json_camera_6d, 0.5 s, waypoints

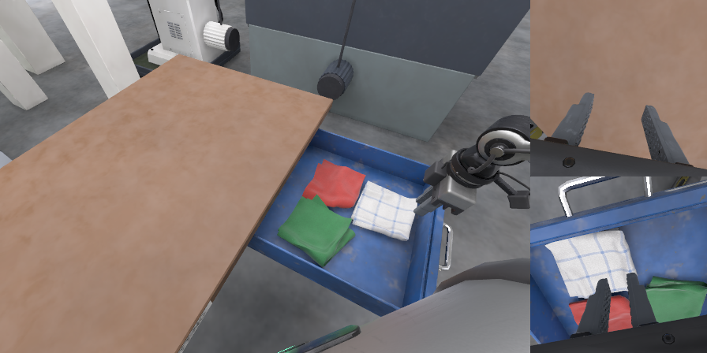R 342 63 538, -9 56 82, -47 70 -53, 20. L -387 88 311, 0 61 79, -33 -75 58, 56. Base. Head -19 52. Camera 1331, 0 -61 -79
{"right": {"position": [0.342, 0.063, 0.538], "rotation": [0.876, 0.438, -0.199, -0.473, 0.704, -0.530], "gripper": 0.020}, "left": {"position": [-0.387, 0.088, 0.311], "rotation": [-0.945, 0.257, -0.201, -0.326, -0.747, 0.579], "gripper": 0.056}, "base": [0.000, 0.000, 0.000], "head": [-0.330, 0.909]}

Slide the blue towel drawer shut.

{"right": {"position": [0.460, 0.123, 0.538], "rotation": [0.850, 0.521, -0.082, -0.477, 0.693, -0.540], "gripper": 0.020}, "left": {"position": [-0.386, 0.088, 0.311], "rotation": [-0.945, 0.257, -0.201, -0.326, -0.748, 0.578], "gripper": 0.056}, "base": [0.000, 0.000, 0.000], "head": [-0.329, 0.908]}
